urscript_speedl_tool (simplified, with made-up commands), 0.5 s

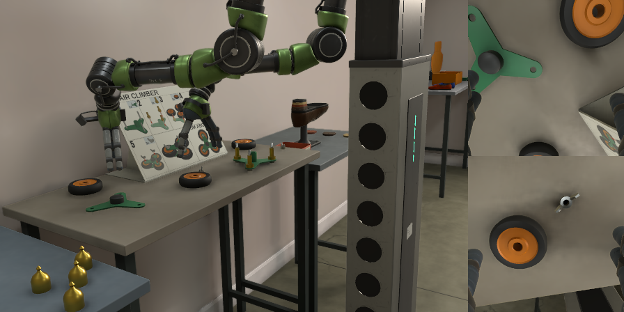R -114 302 1336, 0 100 0, 67 0 74, 126, tips 0 -75 146, 12 74 147, -12 74 147. L -336 299 1227, 1 100 -1, -25 1 97, 126, tips 0 75 145, 12 -74 147, -12 -74 147. Base. Camera 398, -1 24 97, 100 4 0

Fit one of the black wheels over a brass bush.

right: speedl(in_tool([-0.027, -0.061, 0.029, -0.02, 0.00, -0.05]), a=5)
right: rq_move(0)
right: set_thumb([0.000, 0.000, 0.000])
right: set_index([0.000, 0.000, 0.000])
right: set_middle([0.000, 0.000, 0.000])
left: speedl(in_tool([0.126, 0.096, 0.046, -0.01, 0.00, -0.15]), a=5)
left: rq_move(0)
left: set_thumb([0.000, 0.000, 0.000])
left: set_index([0.000, 0.000, 0.000])
left: set_middle([0.000, 0.000, 0.000])
set_base([0.000, 0.000, 0.000])
